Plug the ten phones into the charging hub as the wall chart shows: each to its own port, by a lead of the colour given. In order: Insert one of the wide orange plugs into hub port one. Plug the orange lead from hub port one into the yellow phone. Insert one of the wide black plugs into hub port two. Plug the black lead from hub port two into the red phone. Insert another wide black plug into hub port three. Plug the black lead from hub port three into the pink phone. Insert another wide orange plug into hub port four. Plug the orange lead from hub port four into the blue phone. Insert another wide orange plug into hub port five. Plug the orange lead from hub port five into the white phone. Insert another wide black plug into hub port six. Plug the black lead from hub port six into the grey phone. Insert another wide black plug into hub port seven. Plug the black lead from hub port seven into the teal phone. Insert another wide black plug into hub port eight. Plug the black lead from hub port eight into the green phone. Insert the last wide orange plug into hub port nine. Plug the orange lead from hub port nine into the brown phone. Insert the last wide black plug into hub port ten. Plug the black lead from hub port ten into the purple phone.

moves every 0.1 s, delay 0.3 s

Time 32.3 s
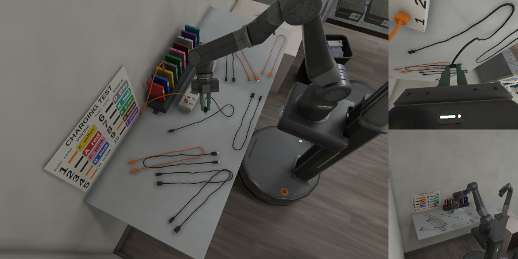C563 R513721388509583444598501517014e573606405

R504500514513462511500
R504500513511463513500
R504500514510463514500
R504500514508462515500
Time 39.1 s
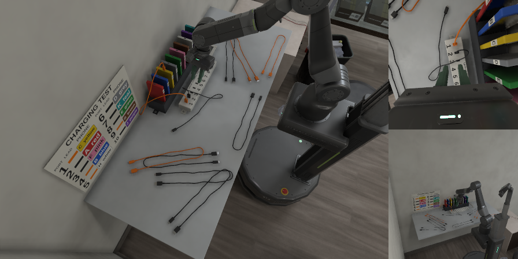C563 R503715422485596477417500556023e580602411

R517500482508532489500
R518499482506534488500
R518499482504536486500
R516500482502537485508
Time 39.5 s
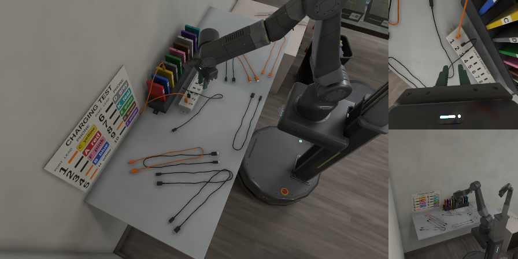C563 R511715414496600497449501586023e584598402

R513501481500537486500
R510502480499537486500
R507504479497538486500
R503505479494538487500
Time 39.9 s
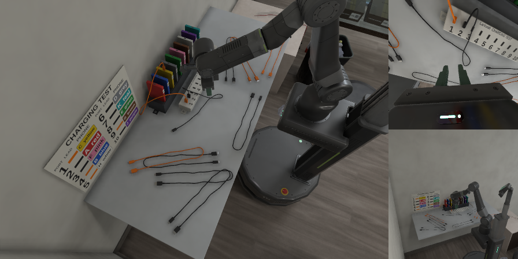C563 R517715405516599499502501600023e582600397

R500505480492538489500
R496505481491537490500
R494506481490537491500
R490507482489538493500
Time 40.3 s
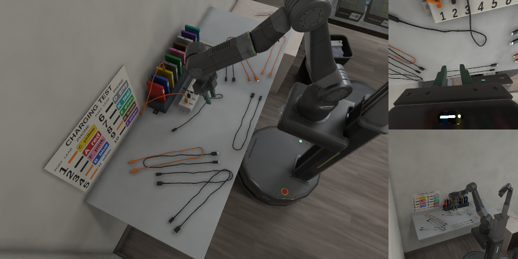C563 R519717396530593479557500582031e575604397

R489507484488538494500
R486506486487538497500
R482506488487538499500
R480505491487538500500
